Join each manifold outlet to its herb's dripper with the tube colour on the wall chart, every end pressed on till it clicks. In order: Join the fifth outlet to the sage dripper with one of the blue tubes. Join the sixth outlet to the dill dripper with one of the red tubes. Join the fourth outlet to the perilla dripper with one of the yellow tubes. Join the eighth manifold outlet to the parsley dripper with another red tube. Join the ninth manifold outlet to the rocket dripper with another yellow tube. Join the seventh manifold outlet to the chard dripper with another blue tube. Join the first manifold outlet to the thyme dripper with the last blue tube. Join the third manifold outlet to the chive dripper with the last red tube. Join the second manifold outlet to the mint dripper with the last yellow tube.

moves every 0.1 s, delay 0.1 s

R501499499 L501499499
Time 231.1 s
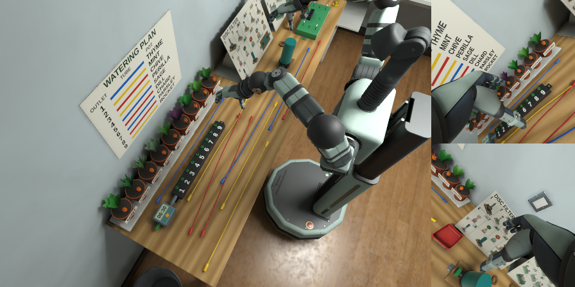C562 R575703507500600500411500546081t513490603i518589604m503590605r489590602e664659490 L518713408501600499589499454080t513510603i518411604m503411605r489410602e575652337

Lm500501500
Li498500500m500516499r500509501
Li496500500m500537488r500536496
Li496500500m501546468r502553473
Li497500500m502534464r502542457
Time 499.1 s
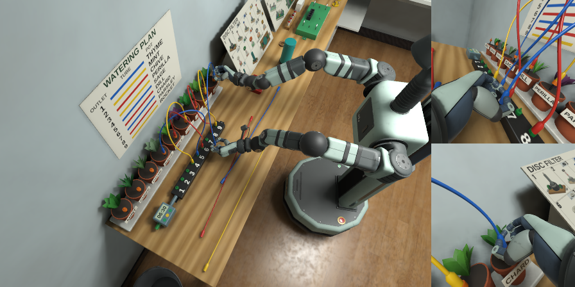C562 R498753480405529490487491599001t516529590i516547592m505538553r491536547e605706456 L500771395427532560563498578002t515472590i515453592m506462552r492464546e587706358

R502513499
R502515499
R502515498
R501515498 L500500500
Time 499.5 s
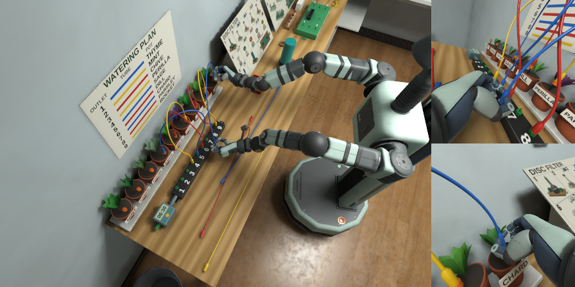C562 R498755480405530492487486598000t518529590i515547592m505538553r491536547e604708456 L500771395427532560563498578002t515472590i515453592m506462552r492464546e587706358

hold
hold
hold
Rt498521486
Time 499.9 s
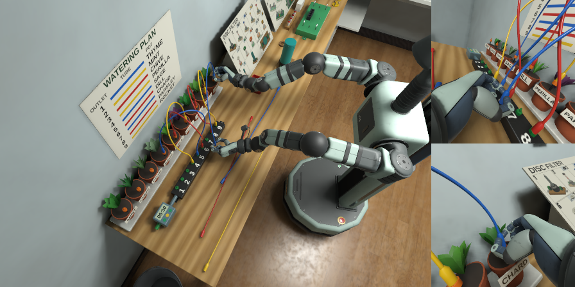C562 R498755480405530492488485598000t519530590i515547592m505538553r491536547e604709455 L500771395427532560563498578002t515472590i515453592m506462552r492464546e587706358

hold
hold
R502510499
R502507499
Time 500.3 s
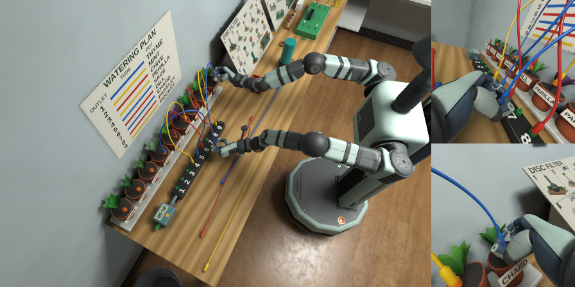C562 R498755480405530492488485598000t518530590i515547592m505538553r491536547e604709455 L500771395427532560563498578002t515472590i515453592m506462552r492464546e587706358

R502504499
R502500500
R502498500
R502497500
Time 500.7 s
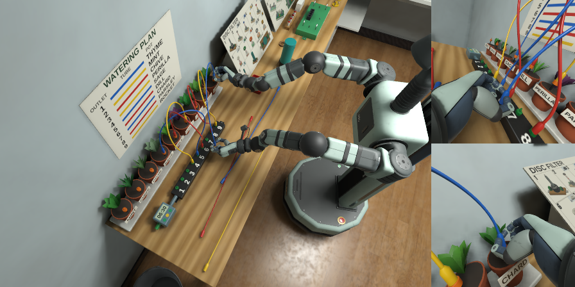C562 R498755480405531492487486598000t518530590i515547592m505538553r491536547e604708456 L500771395427532560563498578002t515472590i515453592m506462552r492464546e587706358

R502496500t498520486i505479483
Rt497516490i504482487r500501499
Rt496512493i503485490m500501499
hold
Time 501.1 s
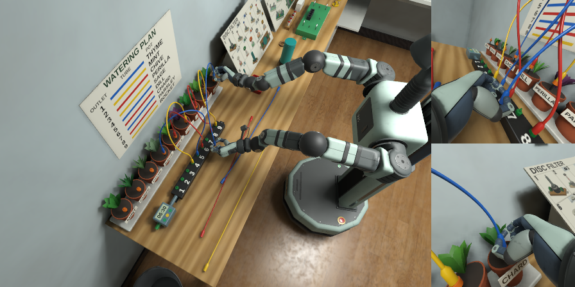C562 R498755480406532492487486598001t516529591i515547592m505538553r491536547e604707456 L500771395427532560563498578002t515472590i515453592m506462552r492464546e587705358

Rt499516491i504483488
Rt500518489i504482486m500499500
Rt500519488i504481485m500499501
Rt501521486i505480483
Rt500514493i503487491
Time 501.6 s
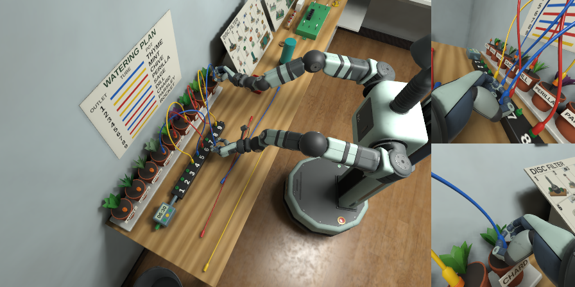C562 R498754480405532492487486598001t514529591i515547592m505538552r491537546e604707456 L500771395427532560563498578002t515472590i515453592m506462552r492464546e587705357

Rt500502499i500497499m500500499
R502500500t500499500i500501500
R503500500t500499500
R505500500i500501500
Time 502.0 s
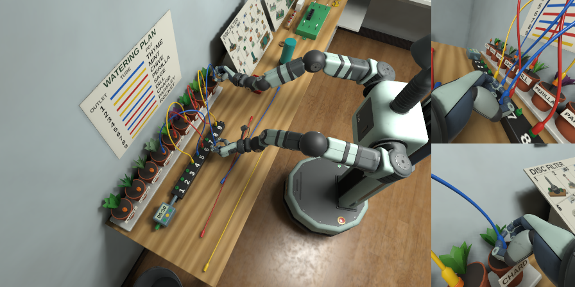C562 R498754480405532492487486598003t515527591i515548593m505538552r491537546e604707456 L500771395427532560563498578002t515472590i515453592m506462552r492464546e587705358

R511498501t500499500i500501500
R518496502t500496500i500504499m500500501e503486499
R525492502t500494500i499508499m500499505r500499504e507478502
R531488502t500497499i499506499m500498506r500497505
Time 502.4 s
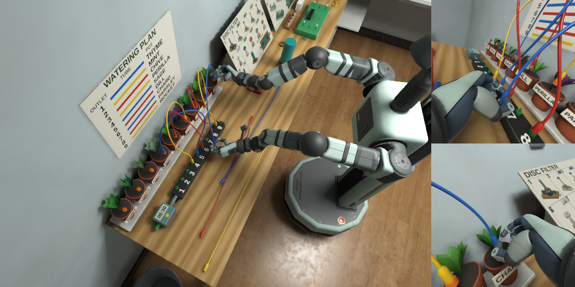C562 R503754481406532492487486598007t515524591i515551592m505538552r491537546e606703456 L500771395427532560563498578002t515472590i515453592m506462552r492464546e587705358

R534480502m500499506r500499504
R534475502t500501500m500500505r500499504
R531473501m500501504r500499504
R527476501r500499504
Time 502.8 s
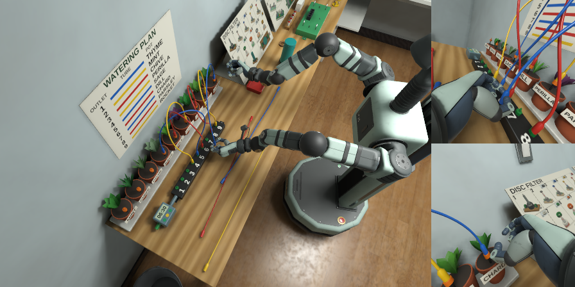C562 R517745482405532492487486598011t515523590i514556591m505536560r491535552e612688459 L500771395427532560563498578002t515472590i515453592m506462552r492464546e587705358

R520481501m500500502
R513488500
hold
R502498500
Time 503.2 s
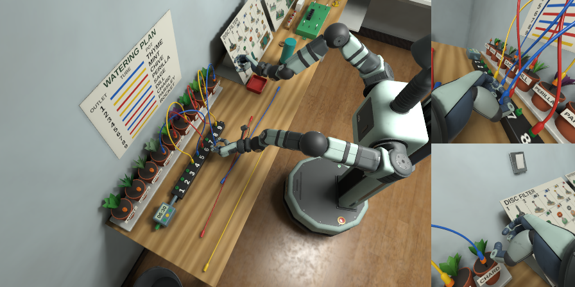C562 R524738482405532492487486598011t514523591i514556591m505536562r491534555e618679461 L500771395427532560563498578002t515472590i515453592m506462552r492464546e587706358

hold
hold
L498499503500500501500
R502499499 L495500507500500502500
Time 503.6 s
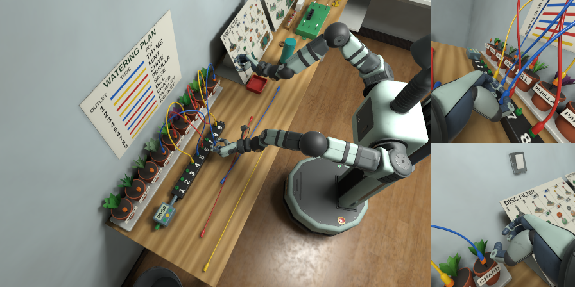C562 R524738482406532492487486598011t514523591i514556591m505536562r491534555e618679461 L500771395427532560563498578002t515472590i515453592m506462552r492464546e587706358

L491502512500500502500
L488502516499499503500
L486502517499499503500
L487502517499500503500
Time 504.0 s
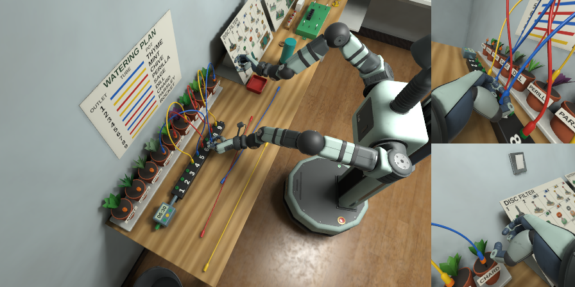C562 R524738482406532492487486598011t514523591i514556591m505536562r491534555e618679461 L495772401425530559562501578002t515472590i515453592m506462552r492464546e587711362

L489501513
L493500509500500502500
L497499504
hold
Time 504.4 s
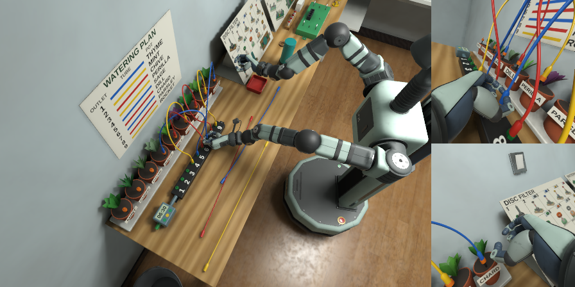C562 R524738482406532492487486598011t514523591i514556591m505536562r491534555e618679461 L490773406424528559562503578002t515472590i515453592m506462552r492464546e587718367

hold
hold
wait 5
L502501498
L503504498
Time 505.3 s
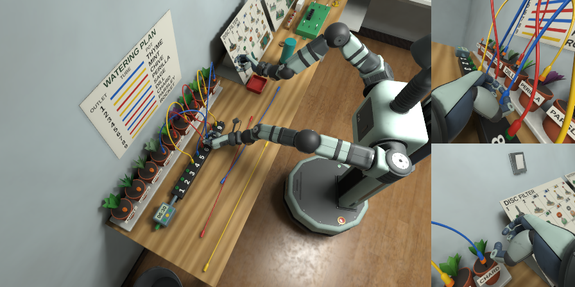C562 R524738482406532492487486598011t514523591i514556591m505536562r491534555e618679461 L490773406424528559562503578002t515472590i515453592m506462552r492464546e588719368

L503505499
L502505500
L501504500499500501500
L501504499
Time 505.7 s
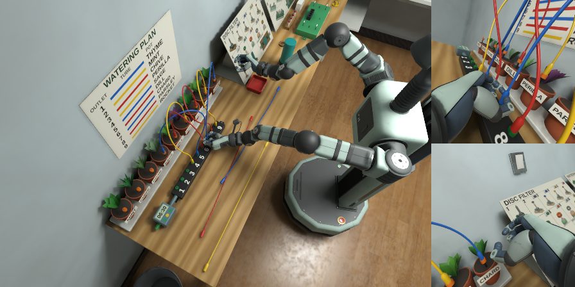C562 R524738482406532492487486598011t514523591i514556591m505536562r491534555e618679461 L491775406424528559562503578002t515472590i515453592m506462552r492464546e588721368

L502504499
L502504499499500500500t500493497i502509494
Lt500491496i502510493
Lt500489495i503511492
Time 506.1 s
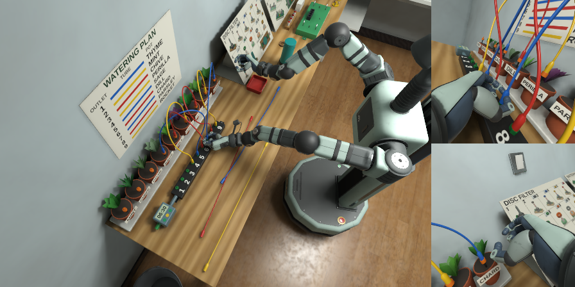C562 R524738482405532492487486598011t514523591i514556591m505536562r491534555e618679461 L490776406424528559562505578002t516472590i515453592m506462552r492464546e588722368

Lt500488495i502512492
L501502499t500486494i502514491
Lt501485493i504515490
hold
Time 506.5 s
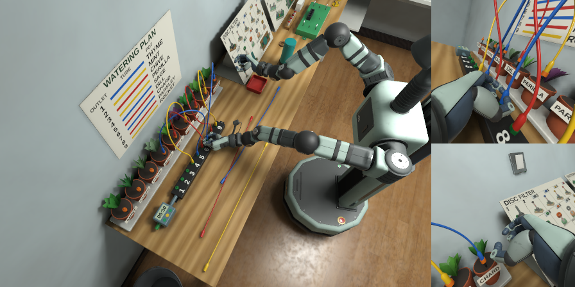C562 R524738482406532492487486598011t514523591i514556591m505536562r491534555e618679461 L490776406424528559562505578002t516472590i515453591m506462552r492464546e588722369

hold
hold
hold
L502504500496500501500t501480488i505519485
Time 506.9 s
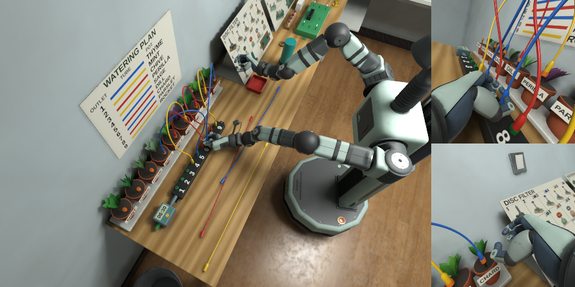C562 R524738482406532492487486598011t514523591i514556591m505536562r491534555e618679461 L490776406424528559562505578002t516472590i515453591m506462552r492464546e588723369

L502506500492500502500t501479487i505520484
L502508501492500501500t501478487
L502510501493500501500
L503512500
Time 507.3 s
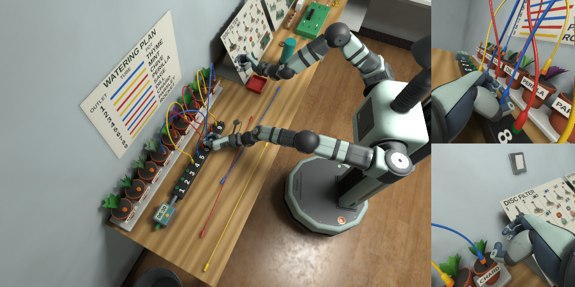C562 R524738482405532492487486598011t514523591i514556591m505536562r491534555e618679461 L490777406423530556562513578001t516471590i516453591m506462552r492464546e588724370

L503514500
L502515500
L502515500
hold
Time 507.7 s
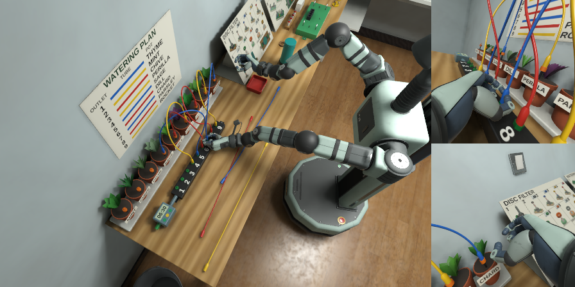C562 R524738482405532492487486598011t514523591i514556591m505536562r491534555e618679461 L490778406422531555561516577001t517471590i516453591m506462552r492464546e589727371

Lt501479485i505521485
hold
hold
L502509500
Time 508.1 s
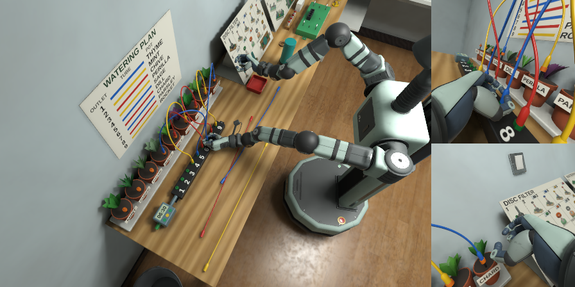C562 R525738482405532492487486598011t514523591i514556591m505536562r491534555e618679461 L490779406422531555561517577001t518471590i516453591m506462552r492464546e589728371

L502504499
L502501499
L501498499500500499500
L501496499
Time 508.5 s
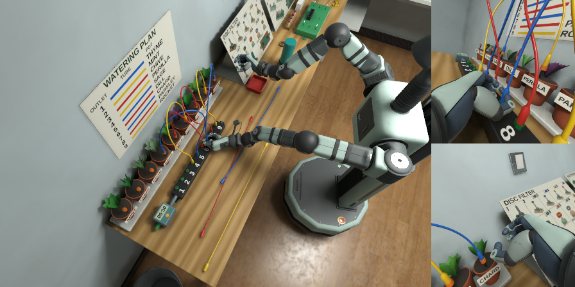C562 R524739482406532492487486598011t514523591i514556591m505536562r491534555e618679461 L490779406423532555562516577000t518470590i515453592m506462552r492464546e589726371

L501495499
Lt500481487i505519485
L501496498t500484490i504517488
Lt500482488i504518486
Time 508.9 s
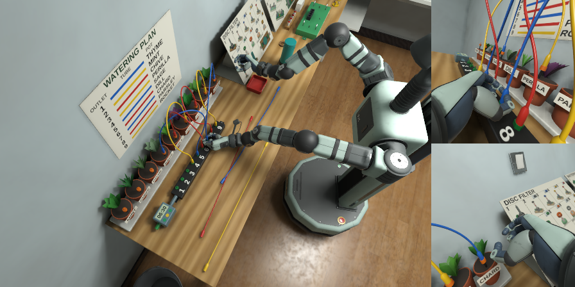C562 R524739482406532492487486598011t514523591i514556591m505536562r491534555e618679461 L490778406423533555562516577000t517470590i515453592m506462552r492464546e589725371

Lt501480487i505520485
Lt501483490i504516489
R503499499501500499500 L501498498t500494497i501506497
R505499499502499497500 L501499498t500501500i500500501
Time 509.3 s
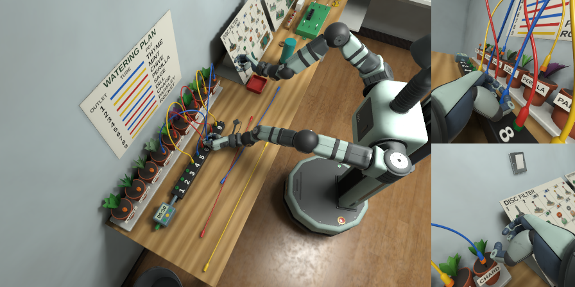C562 R524739482406532492487486598011t514523591i514556591m505536562r491534555e618679461 L490778406423532555562516577001t517470590i515453592m506462552r492464546e589725371

R507500499504497496500 L502499498i500499500
R508500500505496495500 L503499498
R510501500506495493500 L507499495t501500499i500499499
R511500500507494492500 L513498490t501502499i500497499
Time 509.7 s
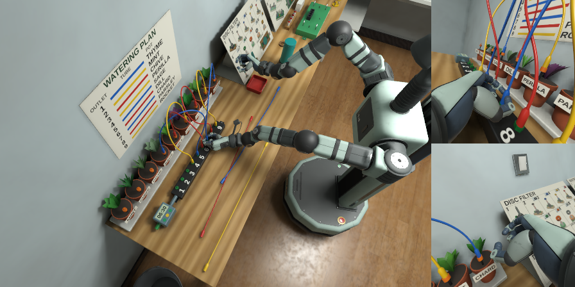C562 R526739482408537490483482597011t514523591i514556591m505536562r491534555e620676461 L490778406423532555562516577004t517473591i515451593m506462552r492464546e588724371

R513500500508494491500 L520495485t499506500i499492499m500501503r500501503
R514499499508494490500 L526493481t498505500m500501505r500502505e499474490
R514500499508493490500 L530489477t498502500i500496500m500500505r500502506e499470484
R514501500508493490500 L533486475t498500500i500499500m500500505r500501505e500469480
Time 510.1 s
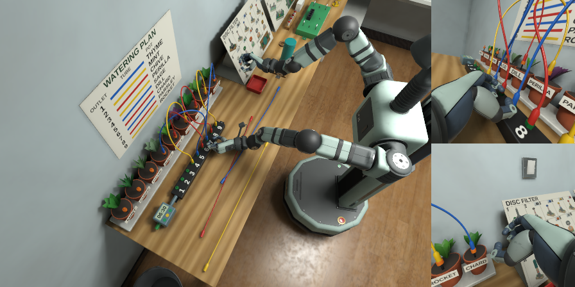C562 R531740482414550488472475593011t514523591i514556591m505536562r491534555e625671461 L498776400423532555562516577011t516477590i514445592m506463555r492465549e587716366

R514501500508493490500 L532484477497502499500m500500504r500500504
R513500499508493490500 L530486482493504497500m500501504
R513500499509493490500e509491495 L526486488489506496500
R514501499509493489500 L522488494486507495500
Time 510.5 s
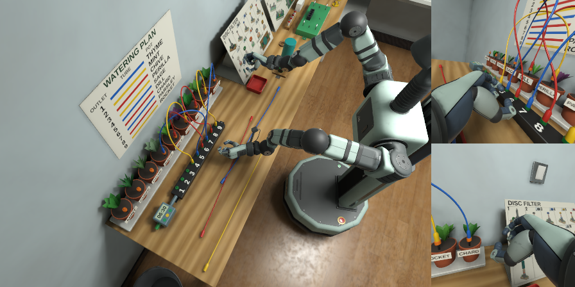C562 R537741482424563486459469586011t514523591i514556591m505536562r491534555e630667461 L510770391425536556564518574011t515477590i515444592m506463561r492466555e588702359

R514501499508493490500 L520490497485508494500
R513500500508493490500 L520490497484508494500
R513500500508493490500 L520490497484508494500
R513500499508493490500 L519490498484508494500
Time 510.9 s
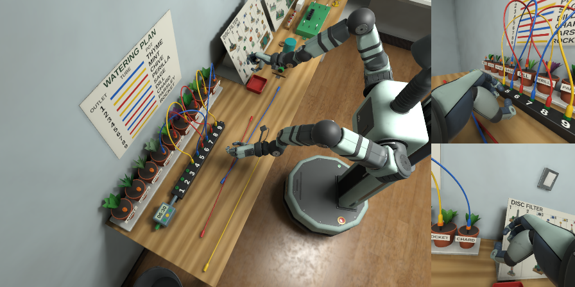C562 R542742482435575488446466577011t514523591i514556591m505536562r491534555e634663459 L519766389435553554574527562011t514477590i515444592m506464562r492466555e594689359

R513501499508493490500 L519490498484508494500
R513501499509493490500 L520490498485508494500
R513501499509493490500 L520490497485508494500
R514501499508494490500 L520490497484508494500
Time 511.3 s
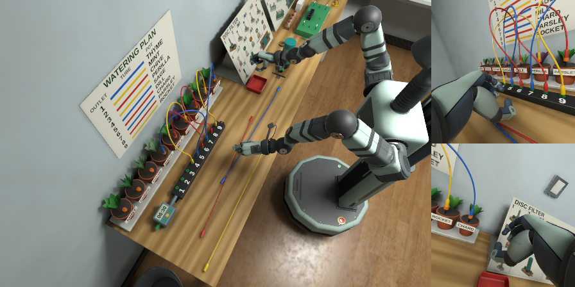C562 R548742482448585492434466567011t514523591i514556591m505536562r491534555e638660458 L527763388446570546582533546011t514477590i515444592m506464562r492466555e601678361

R513501499508494490500 L519490498484508494500
R513501499508493490500 L519490498484508493500
R513501499508493490500 L519490498485508493500
R513501499508493490500 L519490498485508494500
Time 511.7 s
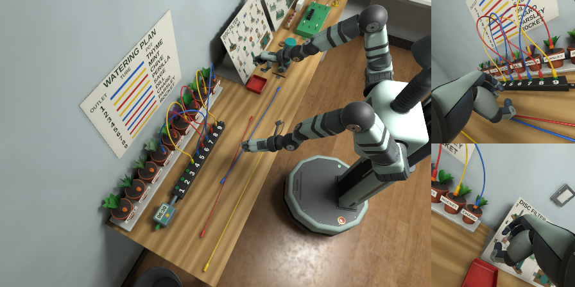C562 R553744482462592498423469556011t514523591i514556591m505536562r491534555e641658456 L536760386458584534590534528011t514477590i515444592m506464562r492466555e610669361

R513501498509493490500 L520490498484509494500
R513501499509493490500 L520490499484509494500
R513501499508494490500 L520490499485508494500
R513502499508494490500 L519491498485508494500
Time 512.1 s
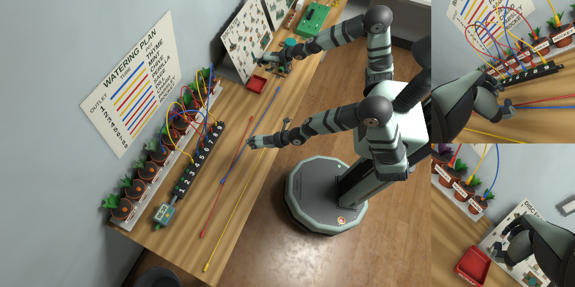C562 R559744482475597507414475544011t514523591i514556591m505536562r491534555e643657453 L544756385469593519595530510011t514477590i515444592m506464562r492466555e619662361

R513502499508493490500 L519491498484508494500
R514502498508493490500 L519491499484508494500
R514502498509493490500 L520491499484508494500e516493499
R513502499509494490500 L520492498485508494500e511494493
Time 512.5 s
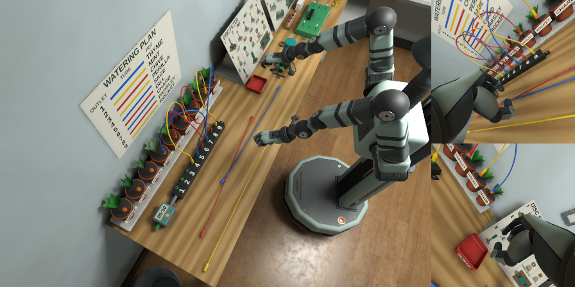C562 R565746482488598516407483533011t514523591i514556591m505536562r491534555e645656449 L552753384479598500597521493011t514477590i515444592m506464562r492466555e628657363

R512501499508494490500 L519492497485508494500e509494491
R511501498507494491500 L518492498485508494500e508495492
R510501499506495492500 L517492499486507495500e505497493
R509501499505496494500 L515493499488506496500e502498493
